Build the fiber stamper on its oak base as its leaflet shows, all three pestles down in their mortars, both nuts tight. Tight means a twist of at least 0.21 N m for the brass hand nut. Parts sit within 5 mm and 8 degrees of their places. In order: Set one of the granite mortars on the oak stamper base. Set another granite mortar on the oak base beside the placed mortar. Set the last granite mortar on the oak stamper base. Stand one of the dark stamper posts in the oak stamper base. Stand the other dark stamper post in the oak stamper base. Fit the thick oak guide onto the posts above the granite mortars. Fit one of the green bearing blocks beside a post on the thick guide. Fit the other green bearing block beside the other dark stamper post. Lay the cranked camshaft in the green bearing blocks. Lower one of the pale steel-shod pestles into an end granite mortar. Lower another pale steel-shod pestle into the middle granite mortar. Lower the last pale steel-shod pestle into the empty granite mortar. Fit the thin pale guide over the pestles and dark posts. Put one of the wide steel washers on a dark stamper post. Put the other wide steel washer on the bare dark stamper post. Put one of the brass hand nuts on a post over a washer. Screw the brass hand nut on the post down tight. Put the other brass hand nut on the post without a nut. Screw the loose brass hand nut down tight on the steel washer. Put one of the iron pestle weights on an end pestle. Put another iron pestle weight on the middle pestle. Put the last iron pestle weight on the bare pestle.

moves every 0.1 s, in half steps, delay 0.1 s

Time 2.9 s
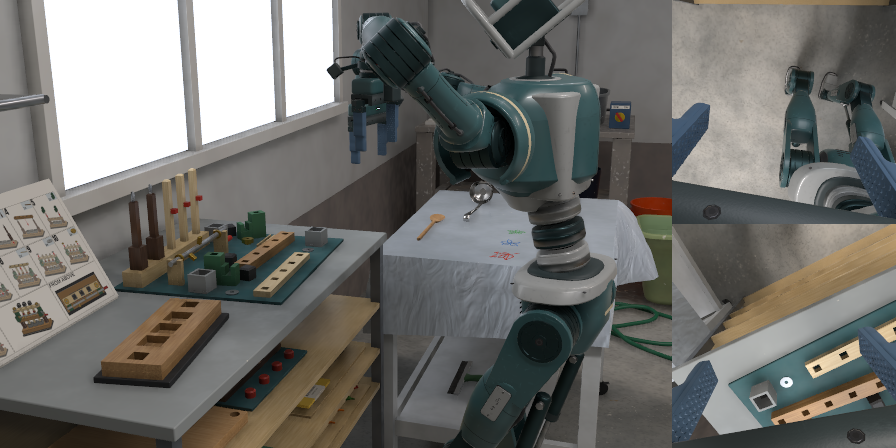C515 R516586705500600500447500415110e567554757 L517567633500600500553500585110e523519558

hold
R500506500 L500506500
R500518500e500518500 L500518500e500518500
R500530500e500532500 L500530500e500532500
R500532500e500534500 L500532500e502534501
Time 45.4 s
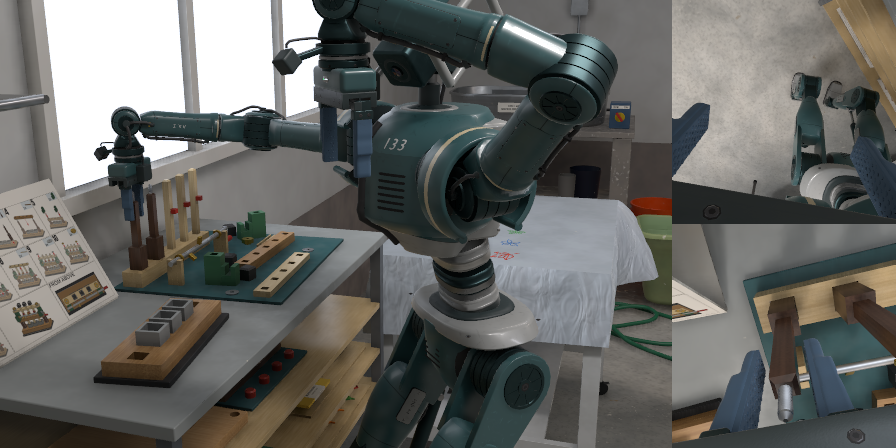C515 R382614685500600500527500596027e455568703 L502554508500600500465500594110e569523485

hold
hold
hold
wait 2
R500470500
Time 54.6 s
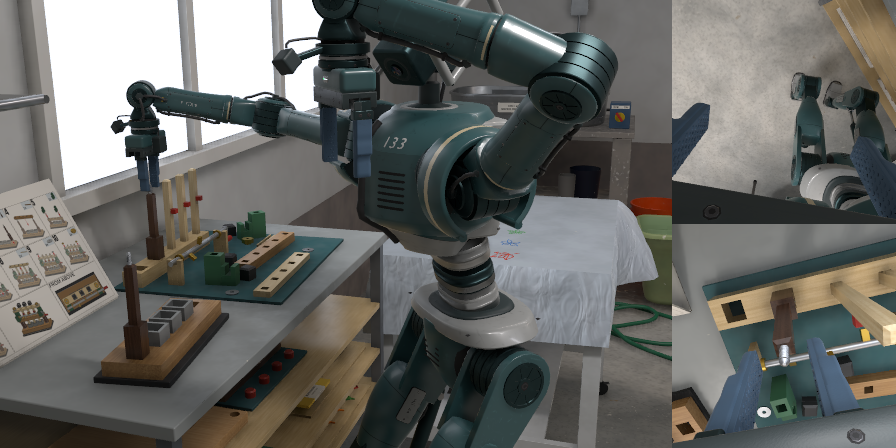C515 R387601705501600500527500596036e461562709 L502554508500600500465500594110e569523485

R500504500
R500520500
R500538500502500501500
R500548500
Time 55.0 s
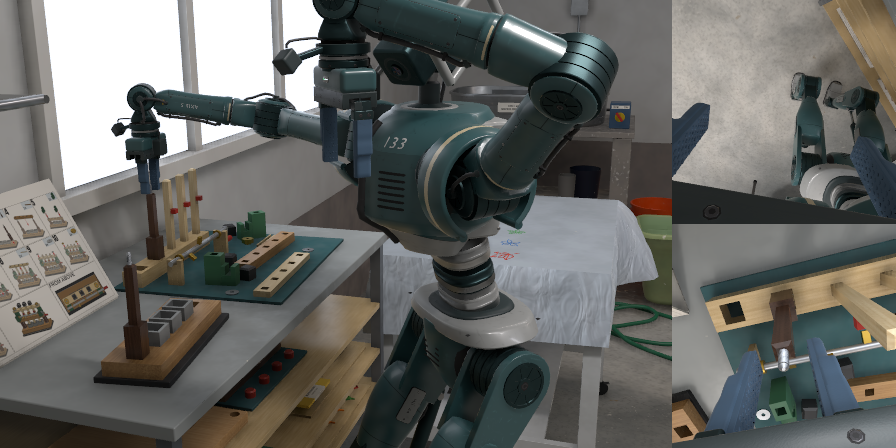C515 R387604705500600500527500596036e461562709 L502554508500600500465500594110e569523485

R500548500
R500536500
R500522500
R500510500
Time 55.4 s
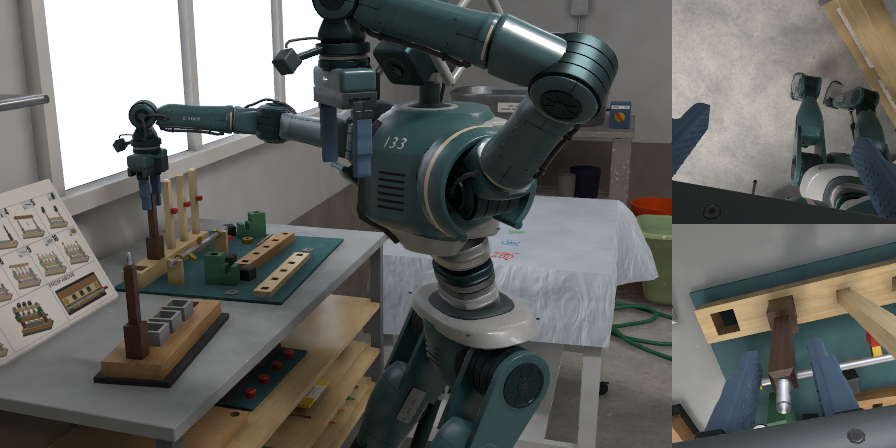C515 R387613705500600501527499596036e462565710 L502554508500600500465500594110e569523485

hold
R500500500
R500500500500500500471
hold
hold
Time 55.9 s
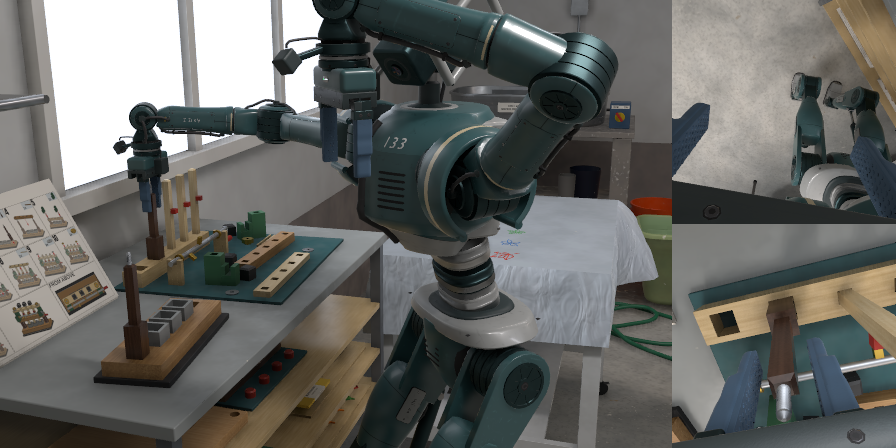C515 R387614705500600501527499596028e462565711 L502554508500600500465500594110e569523485

hold
hold
hold
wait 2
R500470500
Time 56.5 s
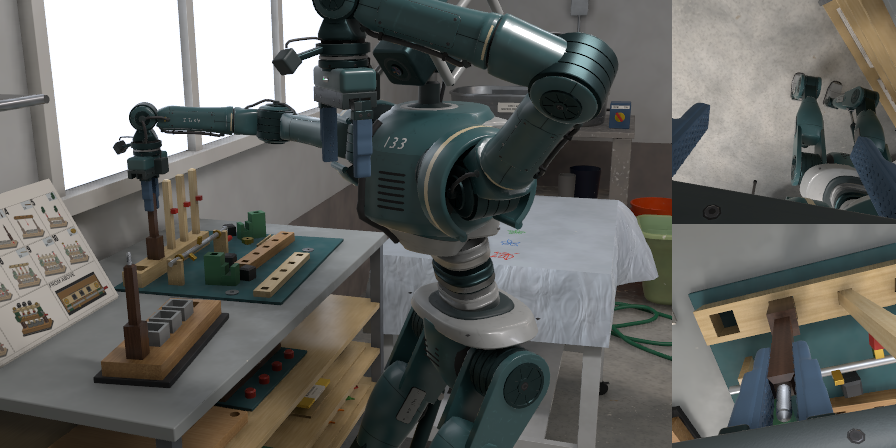C515 R387614705500600501527499596015e462565711 L502554508500600500465500594110e569523485

R501440498500498500500
R506418485500490500500
R514414467500480500500
R527432440500464500500
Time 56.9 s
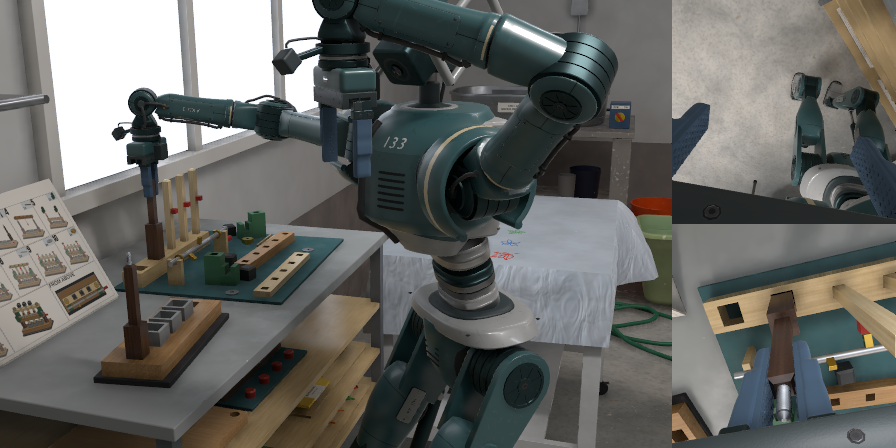C515 R388603704500600500524500597015e462563710 L502554508500600500465500594110e569523485

R537456418500450500500e511486509
R543474407500444500500
R545484404499442497500
R545494404499440497500
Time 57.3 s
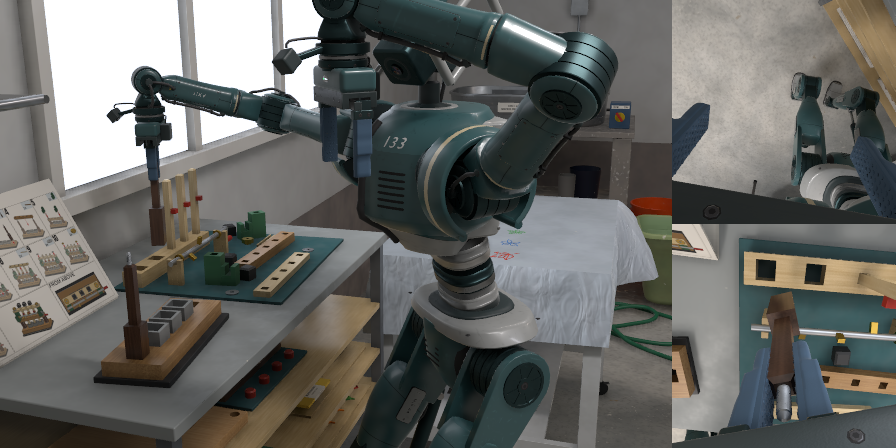C515 R395592688499600501490499600015e463560711 L502553508500600500465500594110e569523485

R544500401498438499500
R546504402498440499500
R546506402498440499500
R544506401501440498500
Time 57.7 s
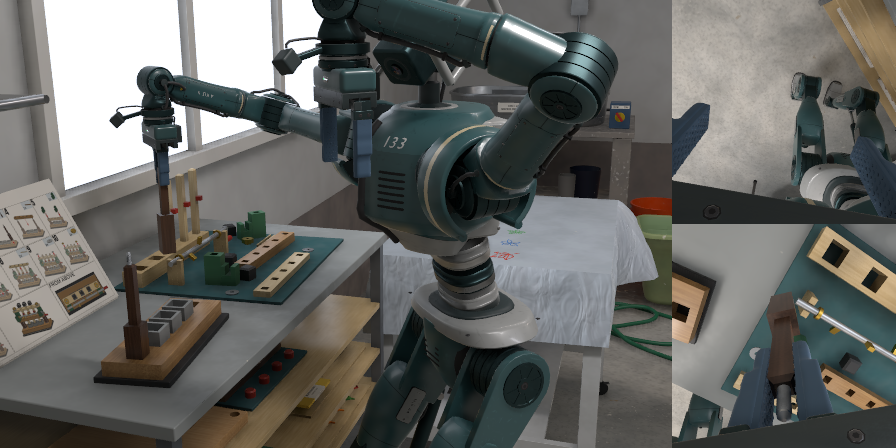C515 R406591665499600501443499582015e461560709 L502554508500600500465500594110e569523485

R544504401501440498500e476486473
R544504401498440499500
R545504404498440499500
R543514407498442499500
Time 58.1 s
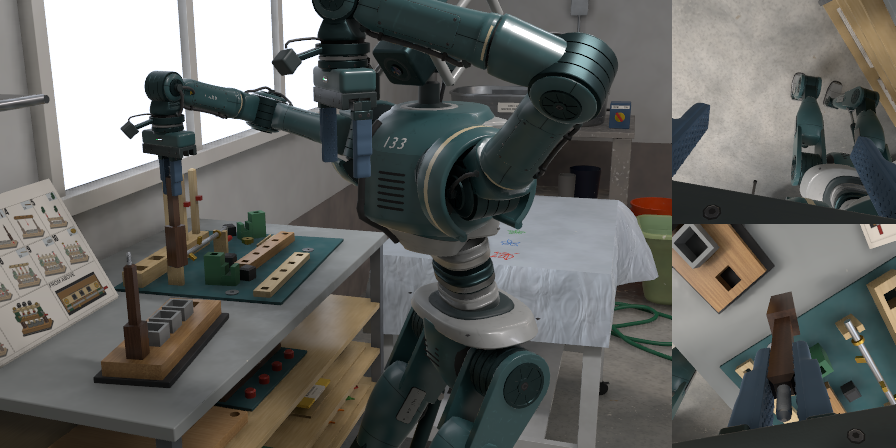C515 R415592643499600501413499549015e455557702 L502554508500600500465500594110e569523485

R539526414498448499500
R528542442500464500500
R512548475500484500500
R502536492
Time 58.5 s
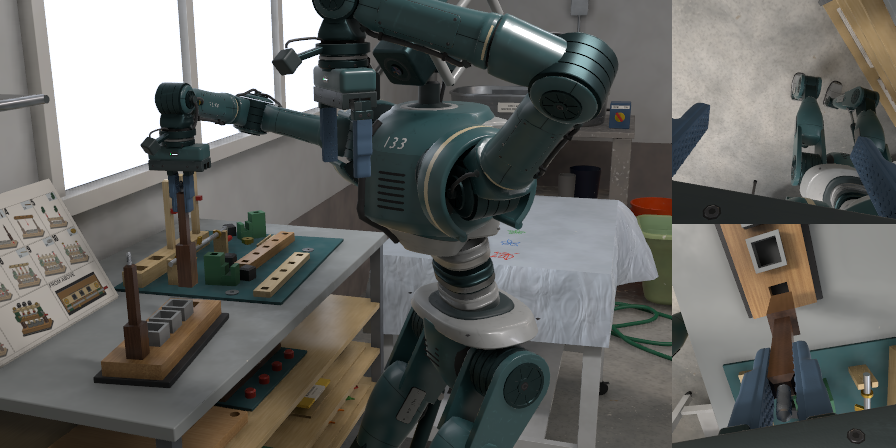C515 R422599628499600501402499518015e450559696 L502554508500600500465500594110e569523485

R500516500
R500504500500500500500
hold
hold
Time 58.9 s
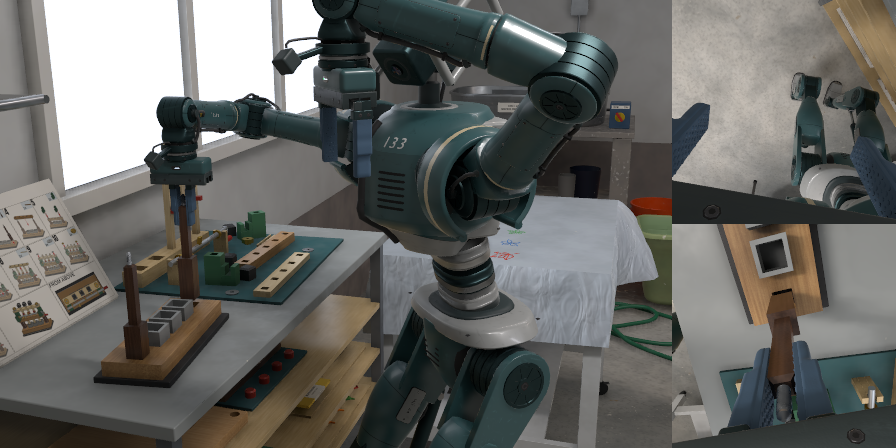C515 R422603627499600501402499518015e450560696 L502554508500600500465500594110e569523485

R497510501
R498520499498500499500
R500524500
R500520500
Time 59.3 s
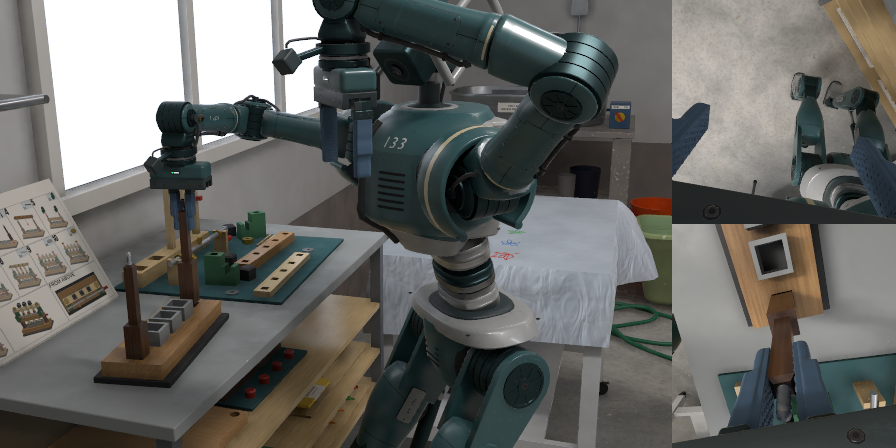C515 R422606627500600500402500518015e451562697 L502554508500600500465500594110e569523485

R500510500
hold
hold
R500514500
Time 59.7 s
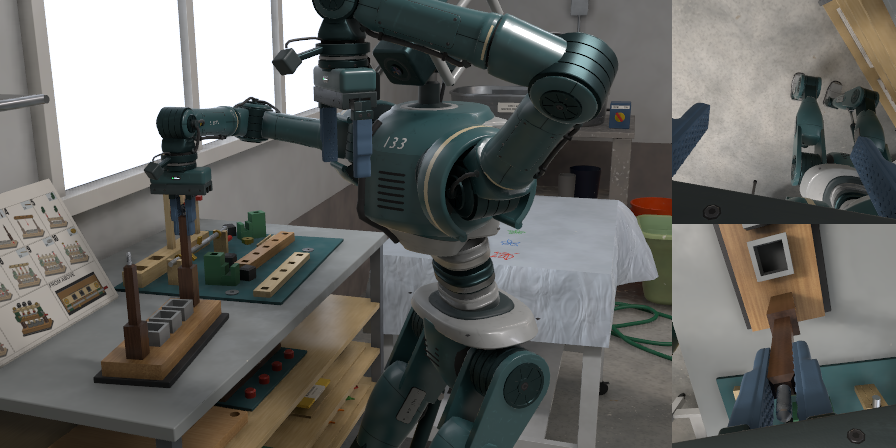C515 R422608627500600500402500518015e451562697 L502554508500600500465500594110e569523485

R500528500
R500530500
R500520500
R502510501
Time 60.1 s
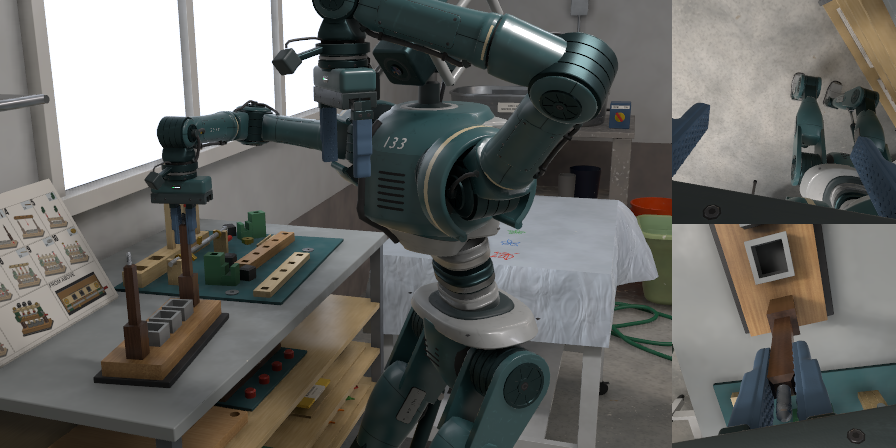C515 R422613627500600500402500517015e451564697 L502554508500600500465500594110e569523485

hold
hold
R500504500500500500515
R500504500500500500512
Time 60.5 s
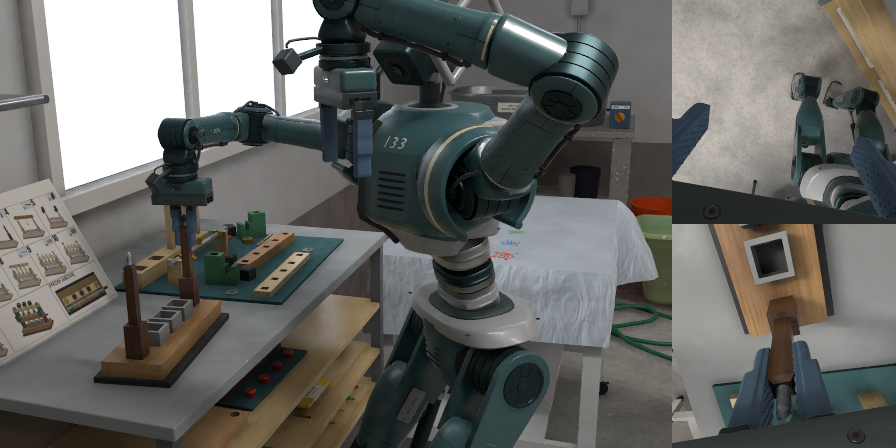C515 R422613627499600500402499518016e451564697 L502554508500600500465500594110e569523485

hold
hold
R500496500
R500476500
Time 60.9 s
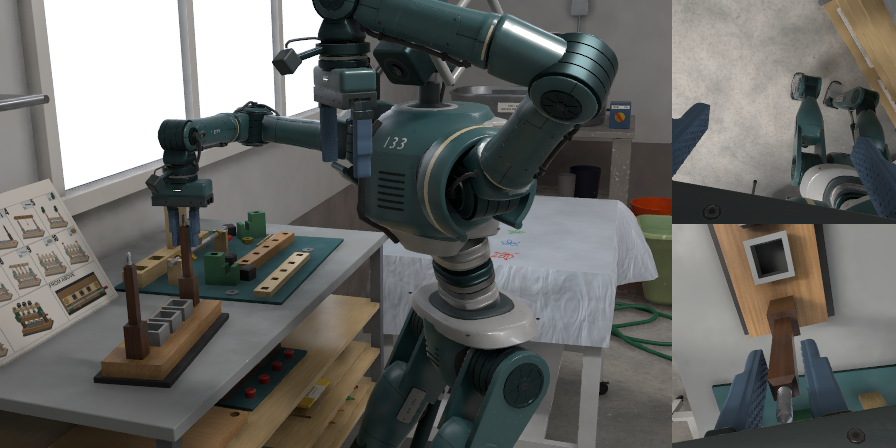C515 R422614627499600500402499517027e451564697 L502554508500600500465500594110e569523485

R500454500e501476498
R500434500
R500424500
R500432500
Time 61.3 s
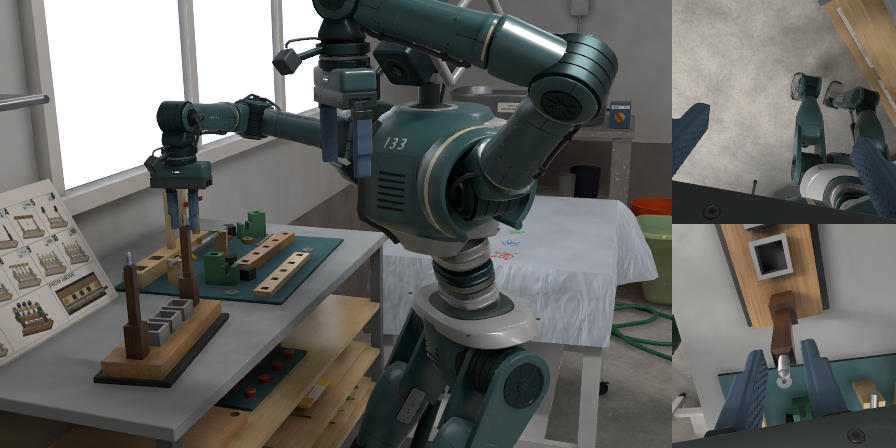C515 R422600627499600500402499518027e451559696 L502554508500600500465500594110e569523485

R500452500
R500476500
hold
hold
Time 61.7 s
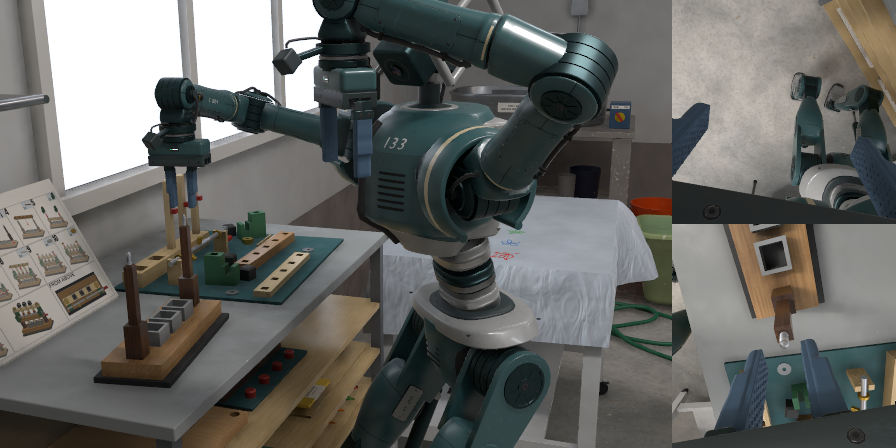C515 R422594627499600500402499518027e450557695 L502554508500600500465500594110e569523485

hold
B499498495
B495492482
B490485464
B485480449
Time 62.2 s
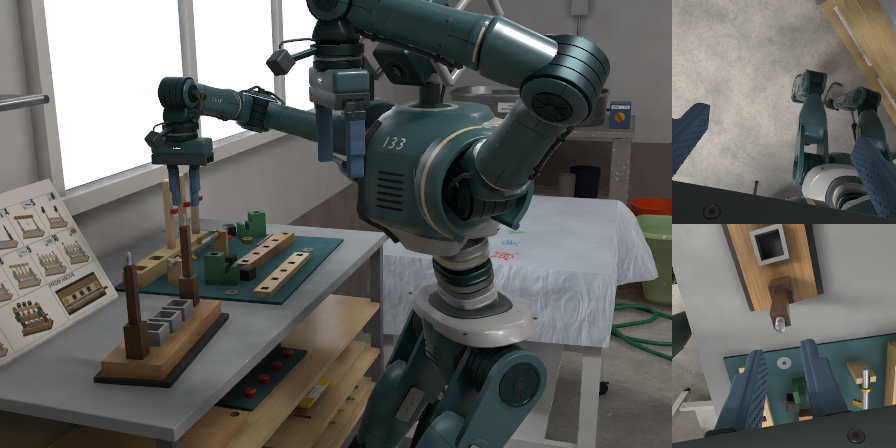C515 R423594634499600501402499521027e453557699 L499554511500600500468500595110e567523486

B483477440
B483476439
B485479447
B489484461
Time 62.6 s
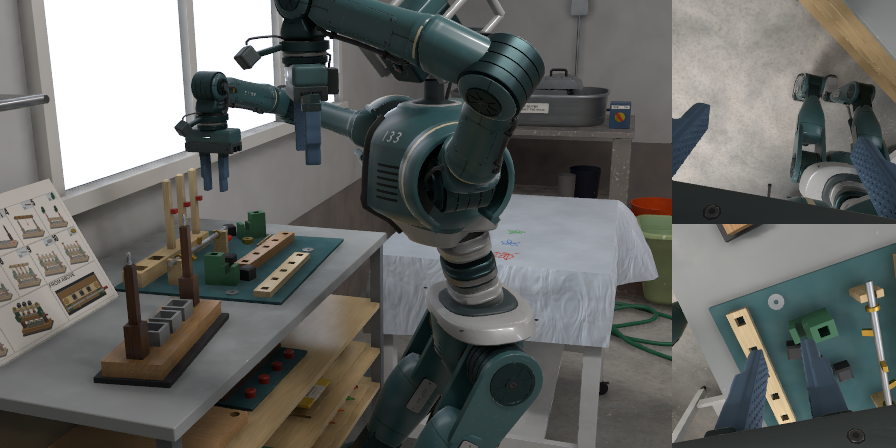C515 R436594671499600500408499539027e479557730 L487553536500600499487500599110e546523498

B494492479
B497496489
B497492482
B495483464
